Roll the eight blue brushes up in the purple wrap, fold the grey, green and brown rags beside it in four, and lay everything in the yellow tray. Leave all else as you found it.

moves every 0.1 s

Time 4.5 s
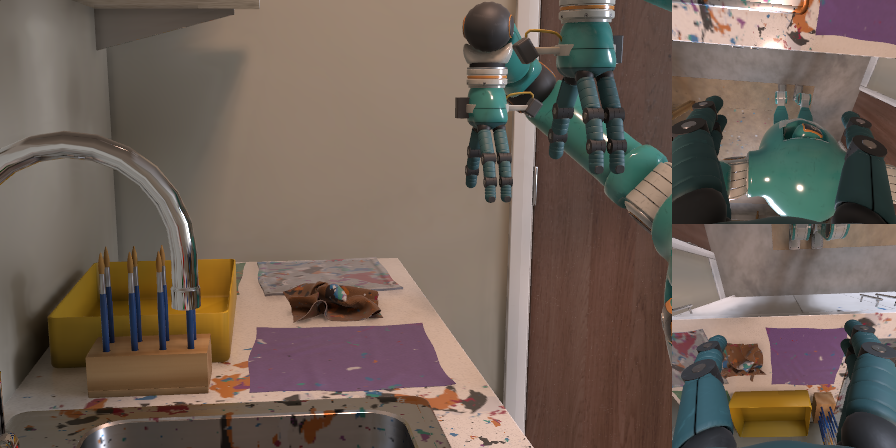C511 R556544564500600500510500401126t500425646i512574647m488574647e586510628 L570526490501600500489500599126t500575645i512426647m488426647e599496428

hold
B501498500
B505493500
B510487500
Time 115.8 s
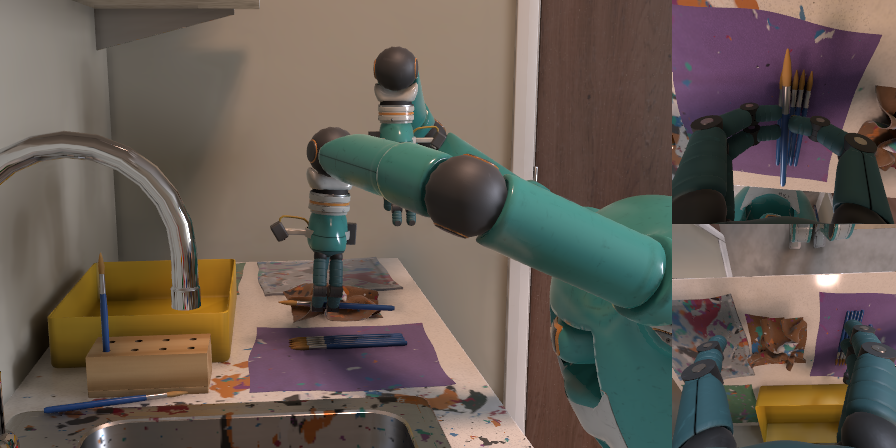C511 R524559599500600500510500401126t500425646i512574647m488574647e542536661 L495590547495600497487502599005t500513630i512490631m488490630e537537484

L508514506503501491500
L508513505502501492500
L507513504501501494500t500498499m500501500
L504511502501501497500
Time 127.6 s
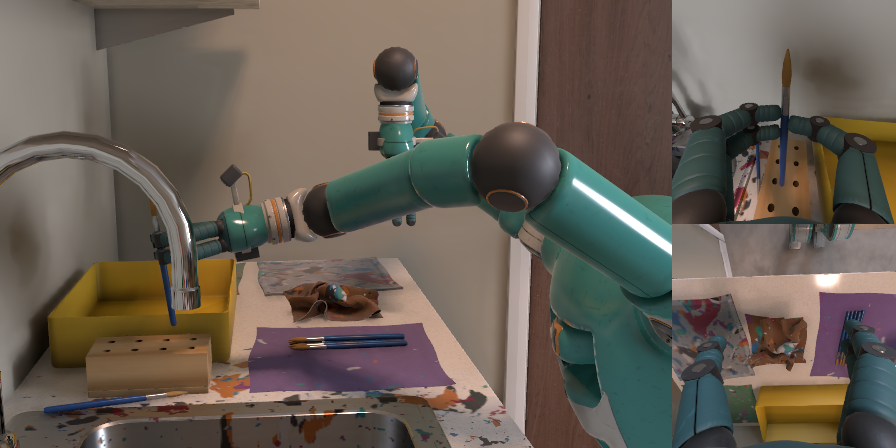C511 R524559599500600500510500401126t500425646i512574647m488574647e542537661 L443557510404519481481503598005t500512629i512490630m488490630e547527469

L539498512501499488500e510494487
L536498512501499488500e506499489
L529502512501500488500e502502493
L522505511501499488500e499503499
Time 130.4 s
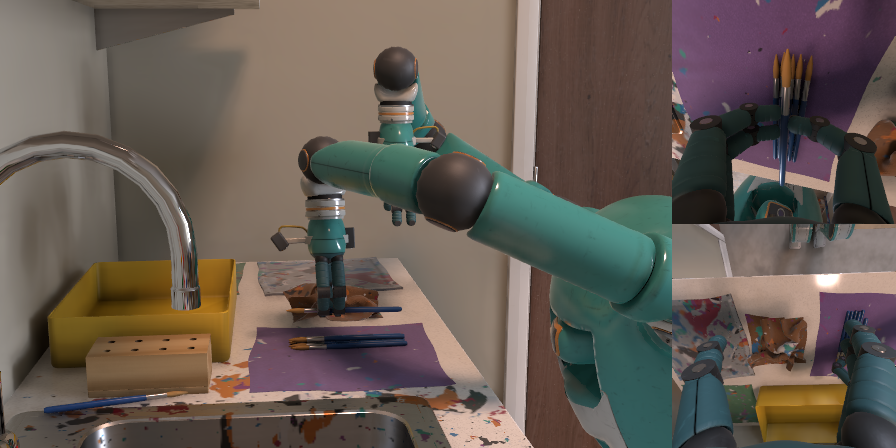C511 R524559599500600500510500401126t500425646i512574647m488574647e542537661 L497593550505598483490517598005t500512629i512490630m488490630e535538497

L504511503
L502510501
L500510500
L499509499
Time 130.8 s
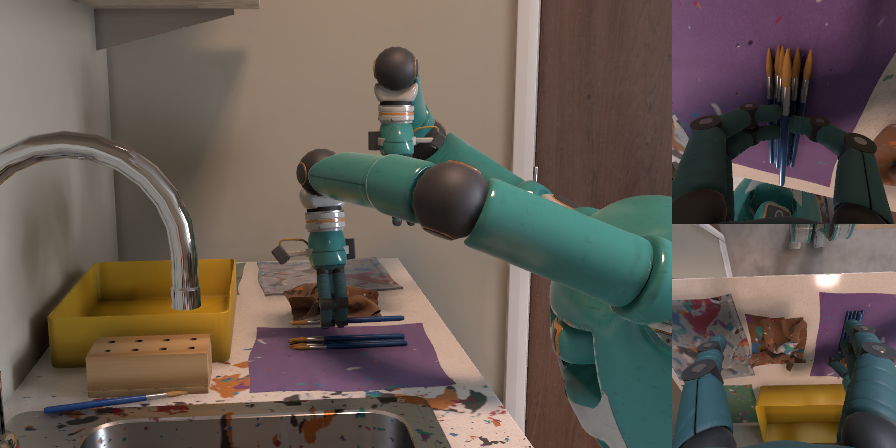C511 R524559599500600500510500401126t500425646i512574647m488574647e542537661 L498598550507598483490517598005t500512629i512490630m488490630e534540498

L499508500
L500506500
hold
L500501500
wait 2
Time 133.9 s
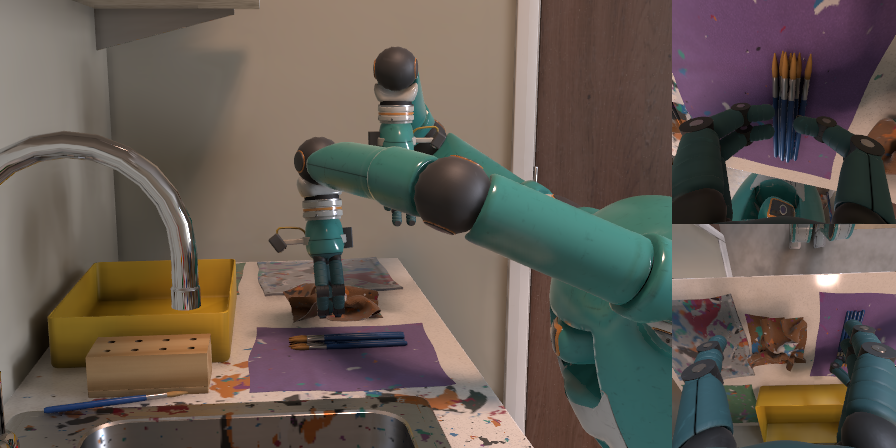C511 R524559599500600500510500401126t500425646i512574647m488574647e542537661 L497593550507598483492518598018t500518629i512483631m488483631e535539499

L499497497502497502500
L497495494503494504500
L495493491504492505500
L494492491504490506500
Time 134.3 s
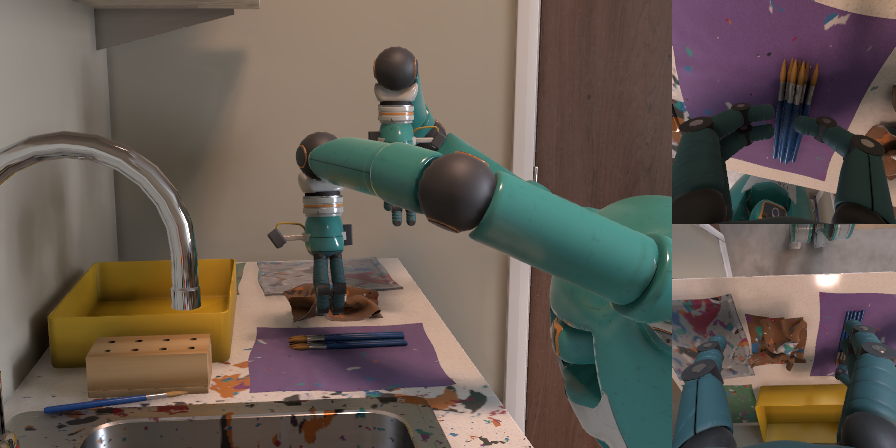C511 R524559599500600500510500401126t500425646i512574647m488574647e542537661 L495591547502599488481513597018t500518629i512483631m488483631e536537494

L494490490505488507500
L494489488506487507500e507489479
L493488487506486507500
L492488487506486508500
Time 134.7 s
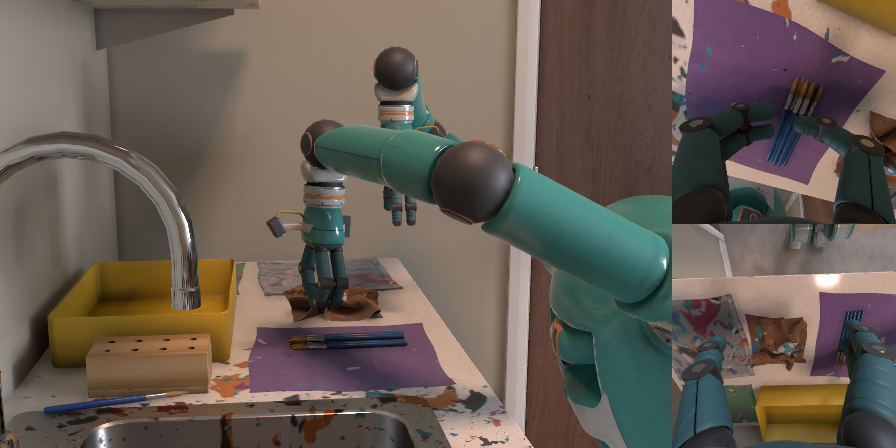C511 R524559599500600500510500401126t500425646i512574647m488574647e542537661 L492586542493600495461501592018t500518629i512483631m488483631e538533485

L491488487507485509500
L492488486507484509500
L492488485507484509500
L491489485507485509500
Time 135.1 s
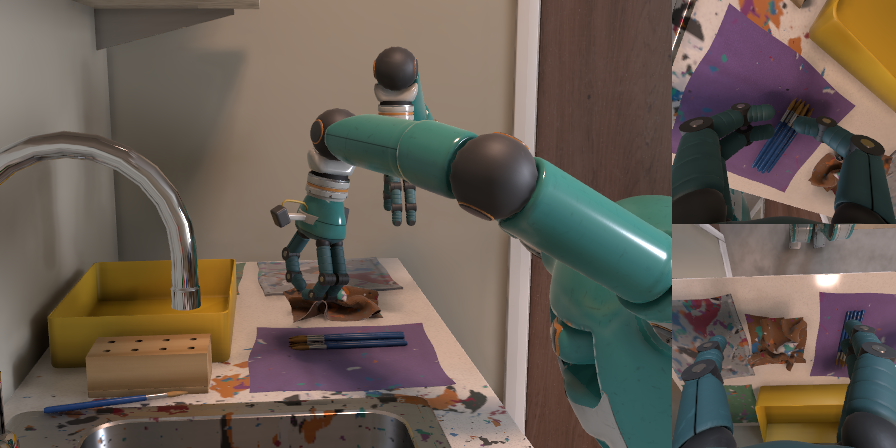C511 R524559599500600500510500401126t500425646i512574647m488574647e542537661 L488580536479598502441485579018t500518629i512483631m488483631e543530475

L491490485506485508500
L491491485506485508500
L491491486506486508500
L491493486506487508500
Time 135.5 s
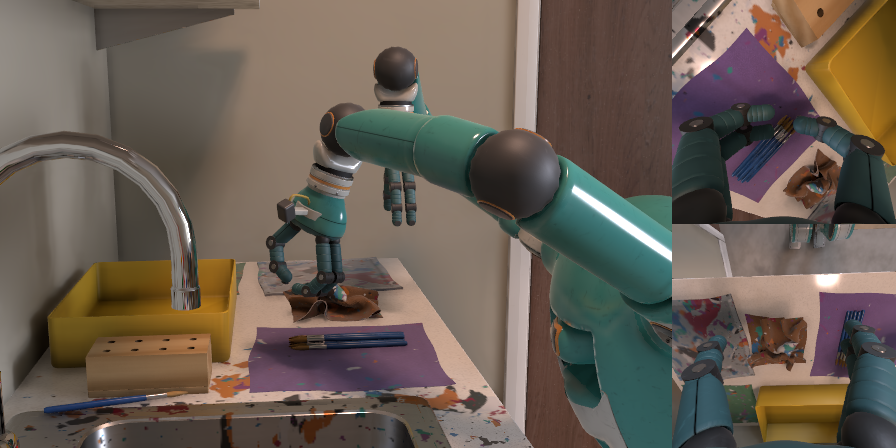C511 R524559599500600500510500401126t500425646i512574647m488574647e542537661 L484576530466594505428471563018t500518629i512483631m488483631e547529467

L490496485506487507500
L488497484505487507500
L487498483505488507500
L486498482505488507500e507499489
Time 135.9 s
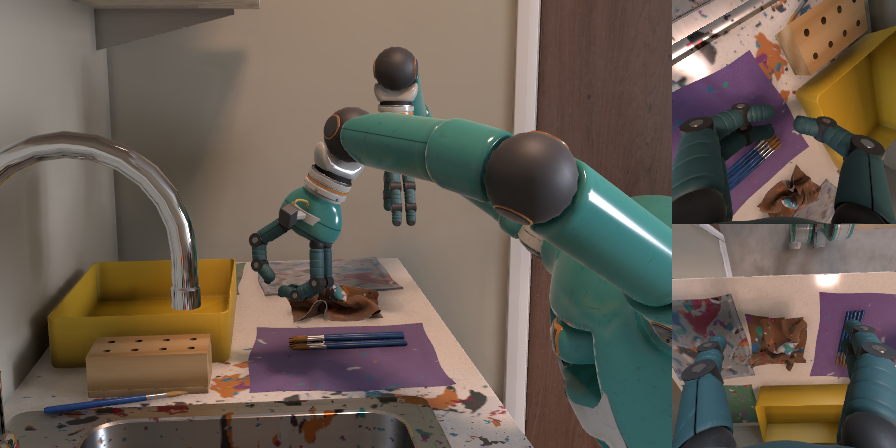C511 R524559599500600500510500401126t500425646i512574647m488574647e542537661 L478575523455589505421458545018t500518629i512483631m488483631e550529461

L485499481506487507500
L484498481506487508500
L484500481505488507500
L484499481505488507500
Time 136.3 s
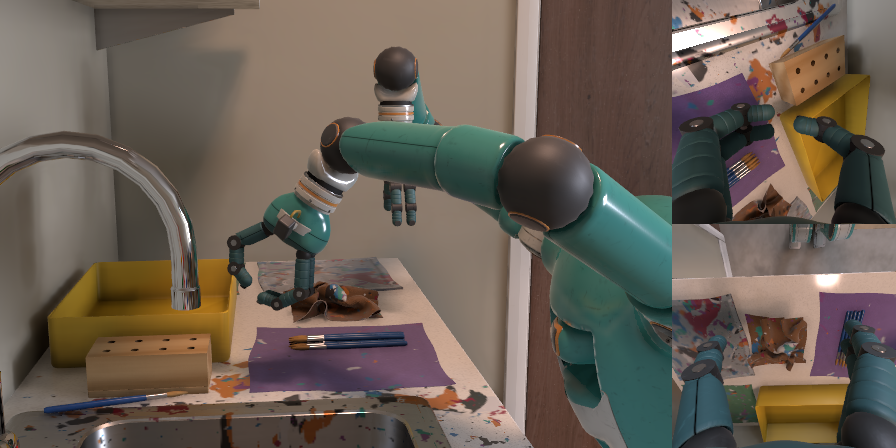C511 R524559599500600500510500401126t500425646i512574647m488574647e542537661 L471575514445583503420446526018t500518629i512483631m488483631e552529457

L484499481505488507500
L485499481505488507500
L485499483505489507500
L486499484504489506500
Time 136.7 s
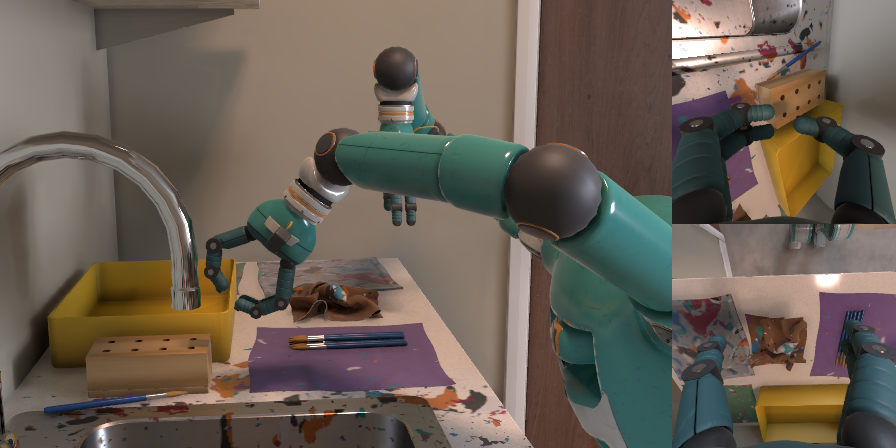C511 R524559599500600500510500401126t500425646i512574647m488574647e542537661 L464574506436577498423437507018t500518629i512483631m488483631e553531453

L487499485504490505500
L489499487504492505500
L491500488503493504500
L493500491502494504500
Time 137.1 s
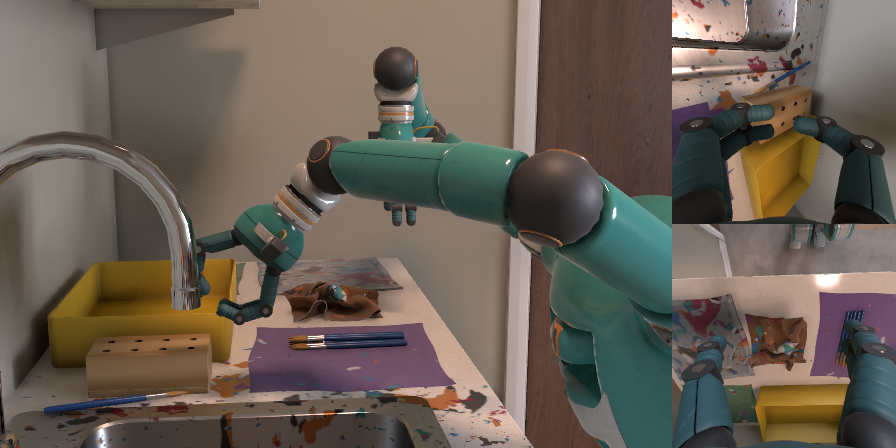C511 R524559599500600500510500401126t500425646i512574647m488574647e542537661 L460574500432573494427432494018t500518629i512483631m488483631e553533452

L495500495
Le501497501
L500500500
hold
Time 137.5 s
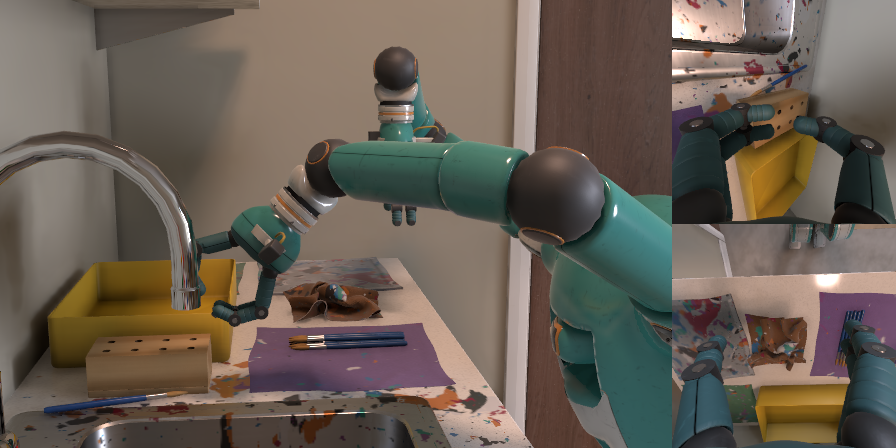C511 R524559599500600500510500401126t500425646i512574647m488574647e542536661 L459574499431572493428431493018t500518629i512483631m488483631e553532452

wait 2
Lt500497502i500500502m500500502
Lt500486508i500500511m500503511
Lt500468509i500505519m500506520
Lt500455503i500506520m500508520
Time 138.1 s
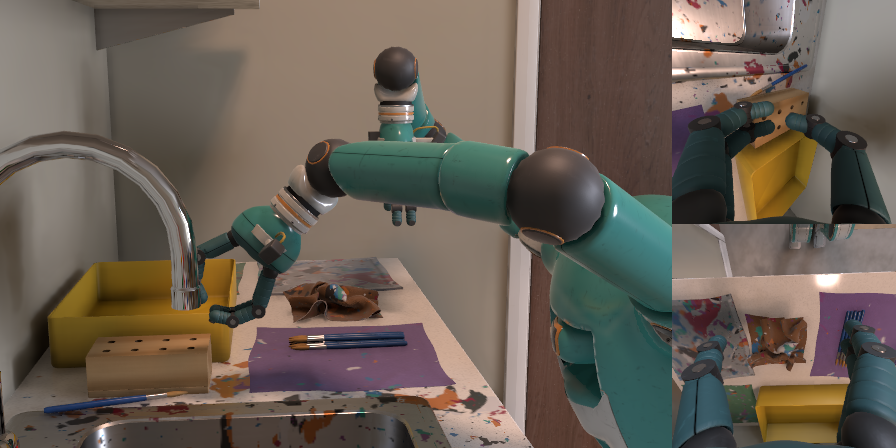C511 R524559599500600500510500401126t500425646i512574647m488574647e542536661 L459573499431572493428431493005t500505638i512482643m488483643e553532452

Lt500455491i500508512m500506512
Lm500506503
Lt500477485i500509500m500508500
Lt500486490i500506499m500508499
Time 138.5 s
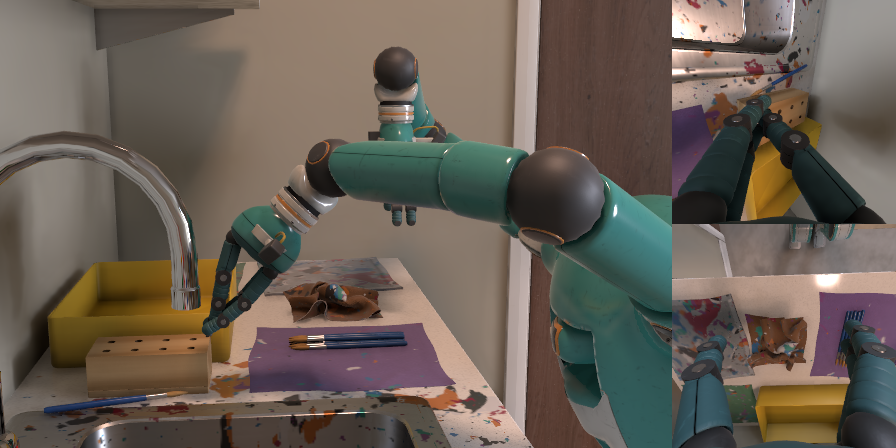C511 R524559599500600500510500401126t500425646i512574647m488574647e542536661 L459573499431572493428431493000t500478643i512477657m488477657e553532452

Lt500494495i500516491m500521490
Lt500507499i500517475m500518476
Lt500518502i500514459m500512459
Lt500518502i500506459m500506462
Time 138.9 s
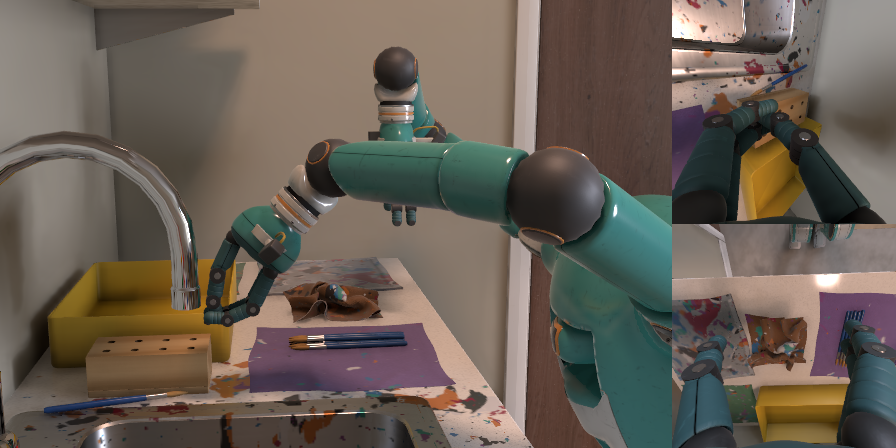C511 R524559599500600500510500401126t500425646i512574647m488574647e542536661 L459573499431572493428431493000t500480639i512489637m488490638e553532452

Li500500473m500501471
Lt500518509i500502484m500500485
Lt500519513i500502489m500501489
Lt500519514m500501490
Lt500523516i500501495m500499495
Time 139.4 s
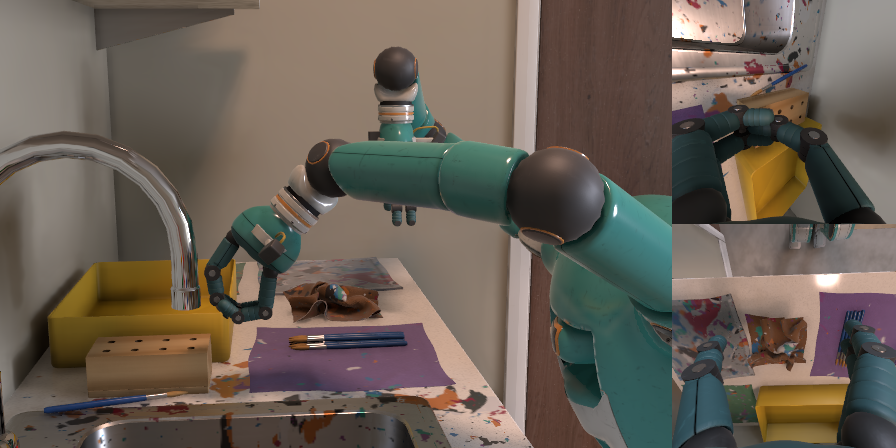C511 R524559599500600500510500401126t500425646i512574647m488574647e542536661 L459573499431572493428431493000t500474625i512483622m488484621e553532452

Lt500540524i500491511m500491511
Lt500573528i500467526m500467526
Lt500593522i500449525m500448525
Li500448514m500446514
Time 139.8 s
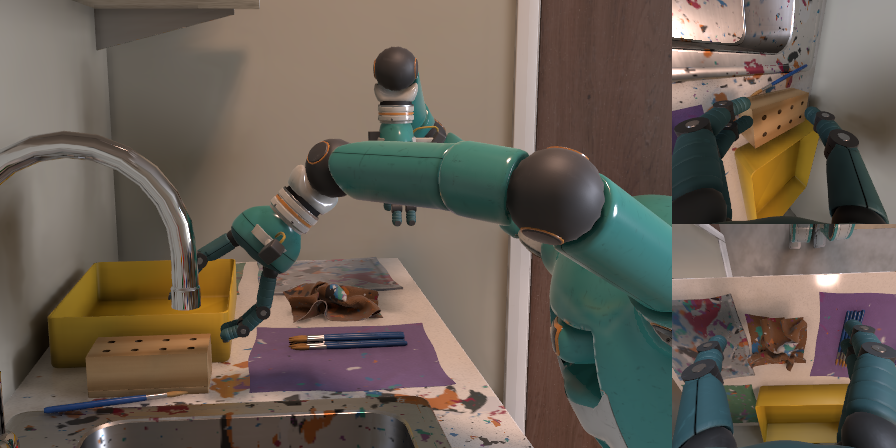C511 R524559599500600500510500401126t500425646i512574647m488574647e542536661 L459573499431572493428431493086t500549654i512445649m488446649e553532452

Lt500545492m500471501
Lt500519493i500486497m500486497
Lt500508496i500495498m500495498
hold
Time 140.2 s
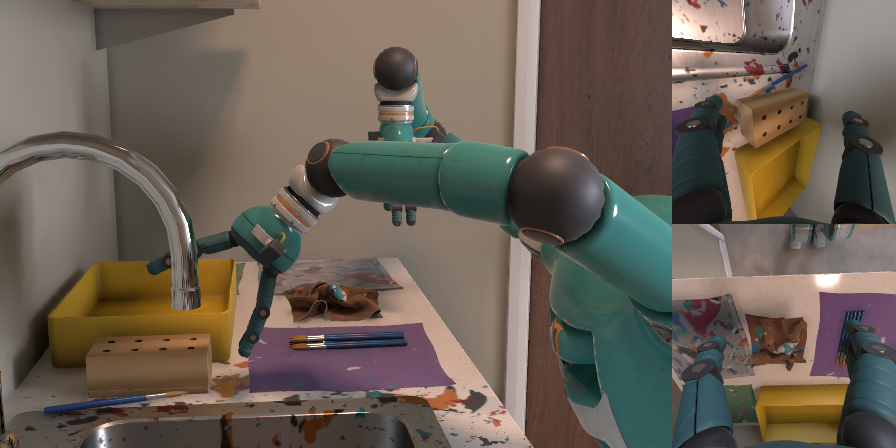C511 R524559599500600500510500401126t500425646i512574647m488574647e542536661 L459573499431572493428431493126t500576646i512425647m488425647e553532452

L500500499499501499500
L499500498497504499500m500501500
L498500496495507499500m500501500
L497500495494509498500t500499500i500501500
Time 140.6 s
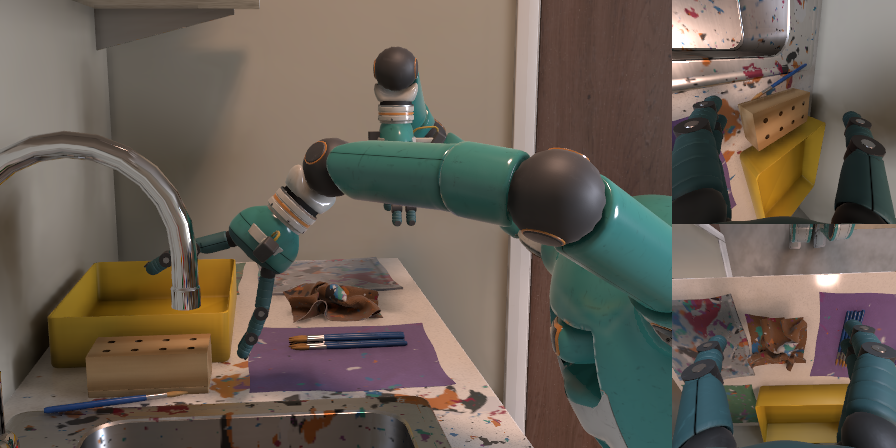C511 R524559599500600500510500401126t500425646i512574647m488574647e542536661 L458574498432573494427432502126t500576645i512425647m488426647e554532452

L497500494493510497500
L497501493492511497500
L497501493491512497500
L496500492490514497500
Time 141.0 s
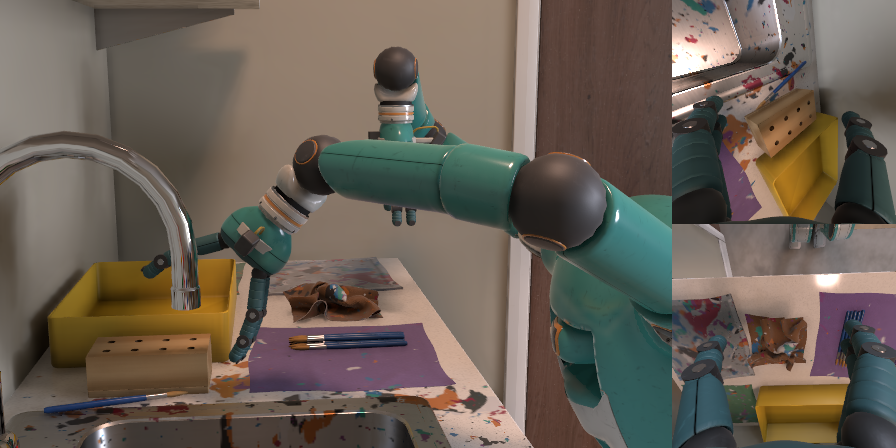C511 R524559599500600500510500401126t500425646i512574647m488574647e542536661 L457574495435576497426437524126t500575645i512426647m488426647e554533451

L496500492490514497500
L496500492490514496500
L496501492489515496500
L495501491489516496500
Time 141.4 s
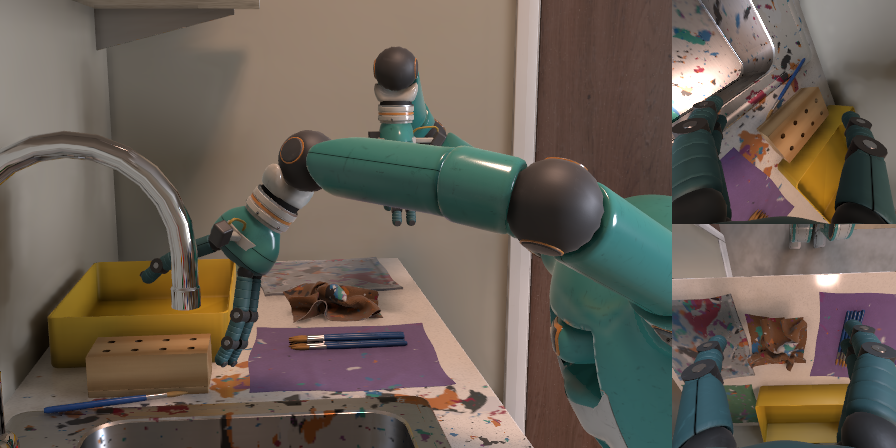C511 R524559599500600500510500401126t500425646i512574647m488574647e542536661 L455574492439579499431447550126t500575645i512426647m488426647e553534451

L495501491489515496500
L495500491489515497500
L495500492489515497500
L495501492489515496500
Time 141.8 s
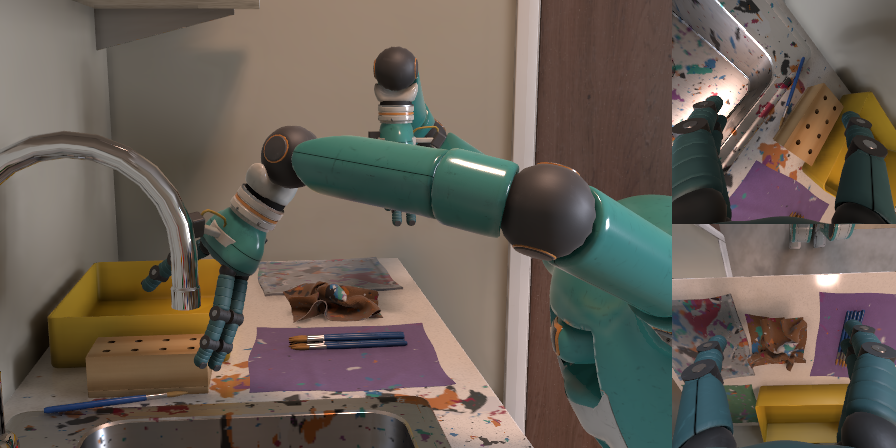C511 R524559599500600500510500401126t500425646i512574647m488574647e542536661 L453574488443582499443461572126t500575645i512426647m488426647e551536452

L495501492490514496500
L495501492491513497500
L495502493491513497500
L493503493491512497500
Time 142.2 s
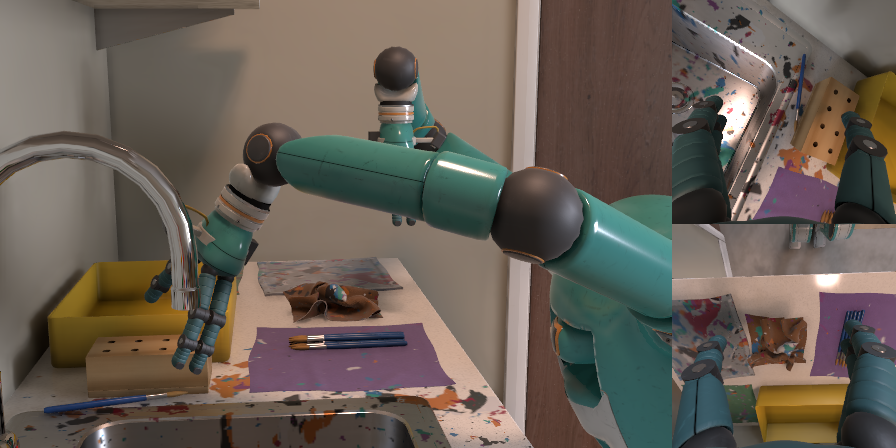C511 R524559599500600500510500401126t500425646i512574647m488574647e542536661 L451575484447585499457475587126t500575645i512426647m488426647e549537454

L491504493492511498500
L491506492492512498500
L491507492491512497500
L490507493491511497500
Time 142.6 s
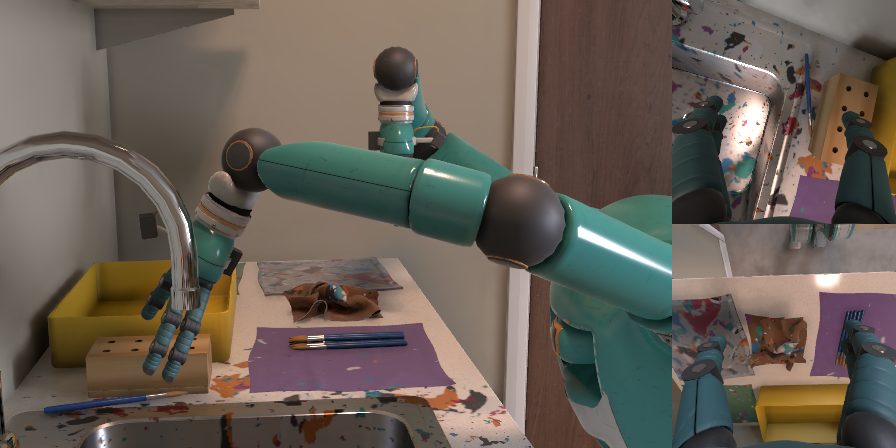C511 R524559598500600500510500401126t500425646i512574647m488574647e542536661 L447578481451587497473488595126t500575645i512426647m488426647e546539457

L490507494492510498500
L490508493493510498500
L491508494494509498500
L493508495495507498500
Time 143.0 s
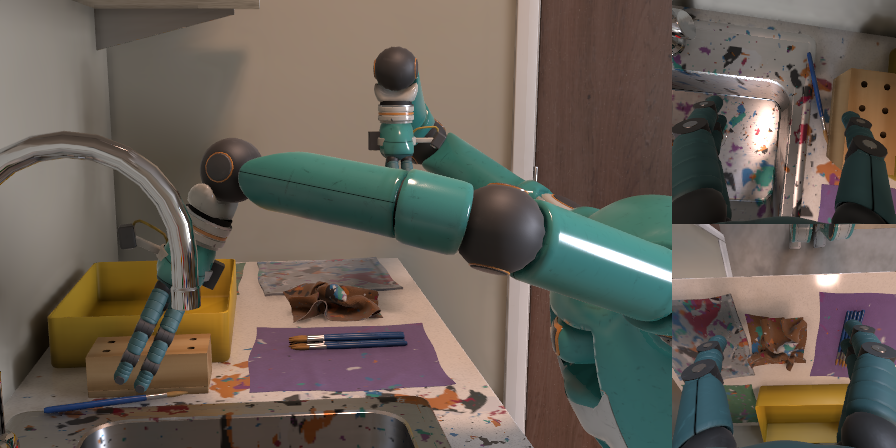C511 R524559599500600500510500401126t500425646i512574647m488574647e542536661 L443581478453588495487498599126t500575645i512426647m488426647e542542462

L495509497496504499500
L497511499498502500500
L498514500
L498515499
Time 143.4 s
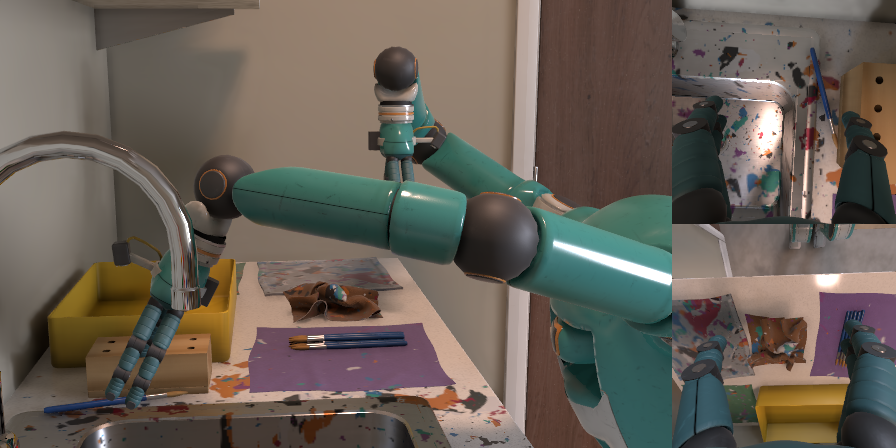C511 R524559599500600500510500401126t500425646i512574647m488574647e542536661 L442587478454588495490501599126t500575645i512426647m488426647e540544462

L498515500e501503498
L499515501
L500513500
L499511499
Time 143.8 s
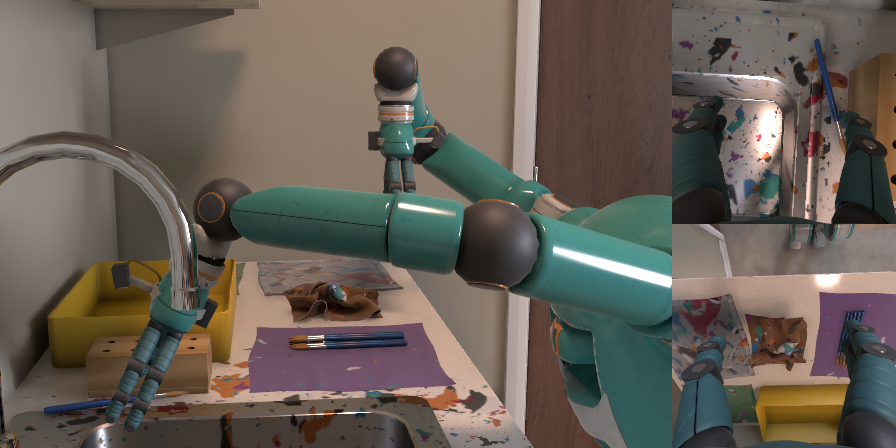C511 R524559599500600500510500401126t500425646i512574647m488574647e542537661 L441593478454588495490501599126t500575645i512426647m488426647e540546461

L499508500
hold
hold
hold
L500501500
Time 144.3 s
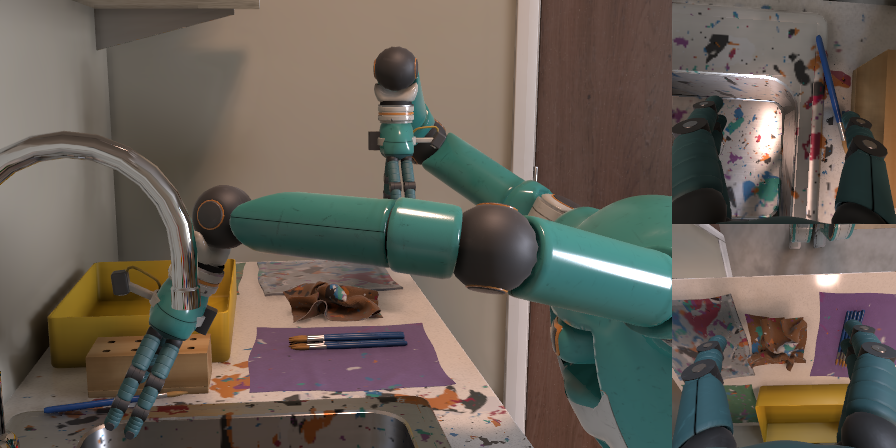C511 R524559599500600500510500401126t500425646i512574647m488574647e542537661 L441594478454588495490501599126t500575645i512426647m488426647e540547461

L500504500
L500506500
L500506500
L500505500
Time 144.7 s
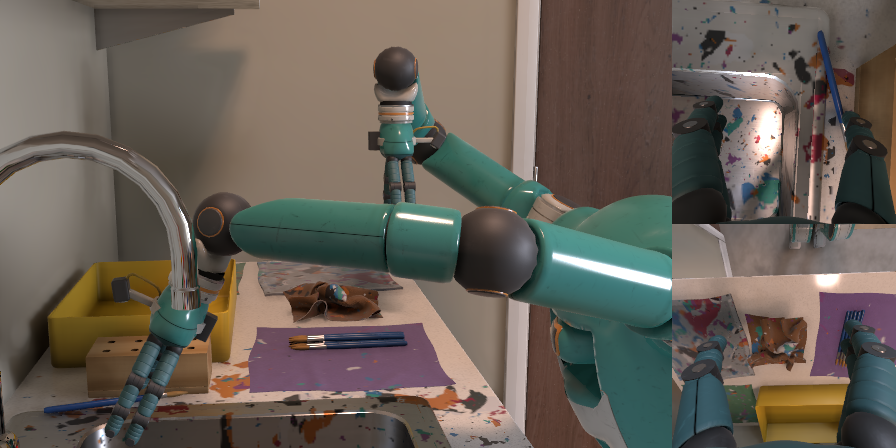C511 R524559599500600500510500401126t500425646i512574647m488574647e542537661 L441597478454588495490501599126t500575645i512426647m488426647e540548461

L500504500
L500503500
L500502500
L500502500
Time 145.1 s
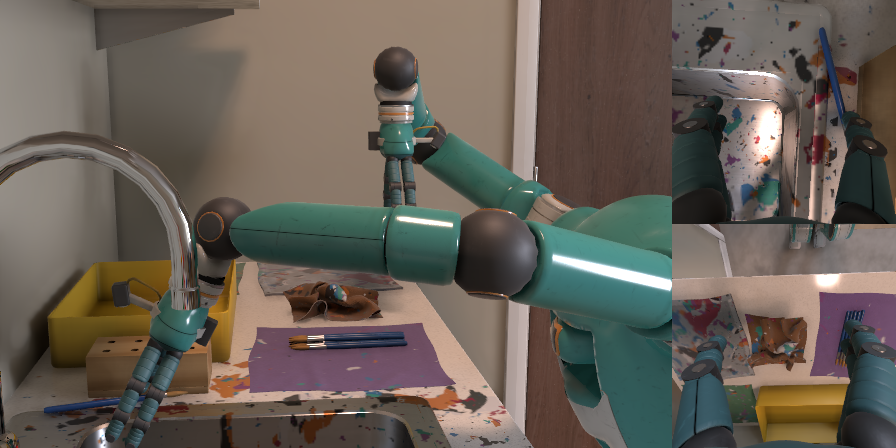C511 R524559599500600500510500401126t500425646i512574647m488574647e542537661 L441598478454588494490501599126t500575645i512426647m488426647e540548460

L500503500
L500503500
L500502500
L500502500
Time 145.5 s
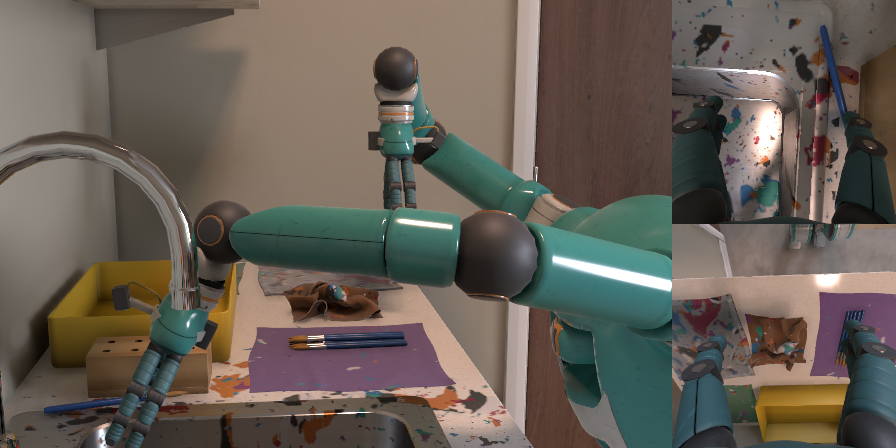C511 R524559599500600500510500401126t500425646i512574647m488574647e542537661 L441599478454588495490501599126t500575645i512426647m488426647e540549460

hold
L500502500
hold
L500500500
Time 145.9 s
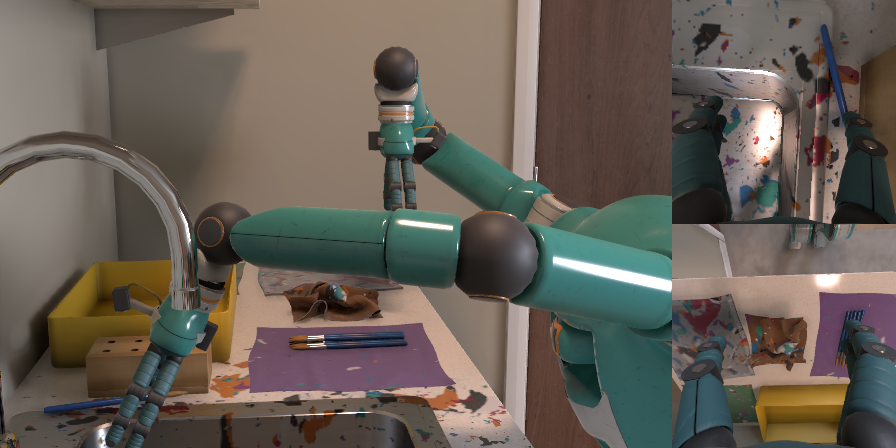C511 R524559599500600500510500401126t500425646i512574647m488574647e542537661 L441599478453588495489500599126t500576645i512426647m488426647e540549460

Lt500499501
hold
hold
hold
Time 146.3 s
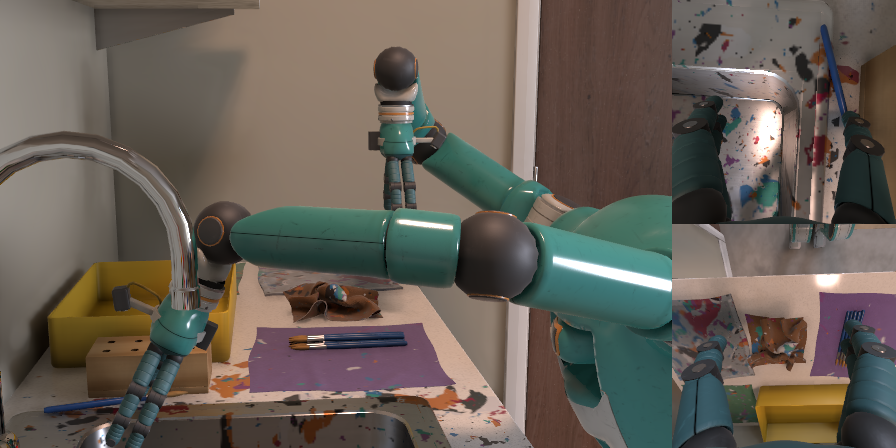C511 R524559599500600500510500401126t500425646i512574647m488574647e542537661 L441599478454588495489500599126t500575646i512426647m488426647e540549460

Lt500499500
hold
L501501500t500499500
L503501500
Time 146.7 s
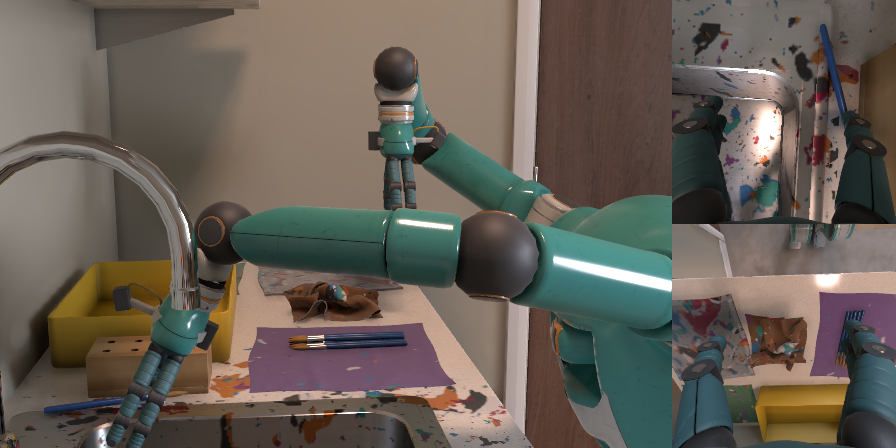C511 R524559599500600500510500401126t500425646i512574647m488574647e542537661 L441599478454588495490500599126t500575646i512426647m488426647e540549460

L505501500
L506500501
L507500501
L507501501
